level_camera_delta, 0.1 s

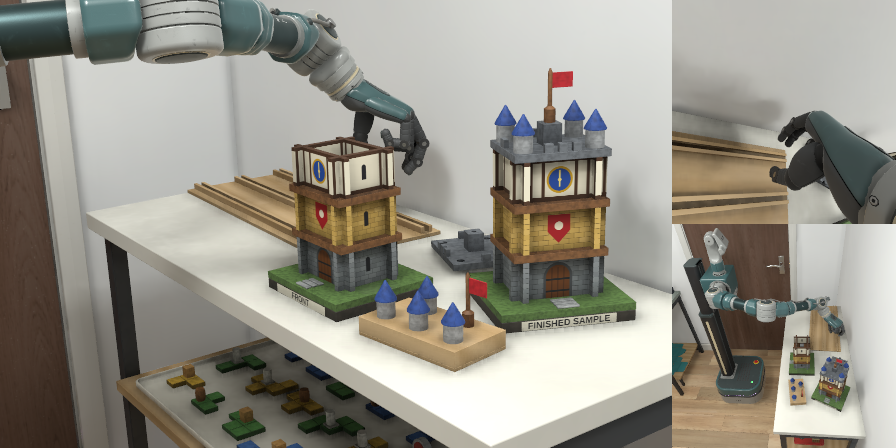R 64 341 1445, 5 100 2, 99 -5 16, 39, tips 14 19 125, 23 74 125, 6 73 125, -10 40 66, -21 39 60. Base. Camera 438, -1 28 96, 100 4 0

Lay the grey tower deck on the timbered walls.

R500500500t500500500i500500500m500500500r500500499l500500500 B500453500
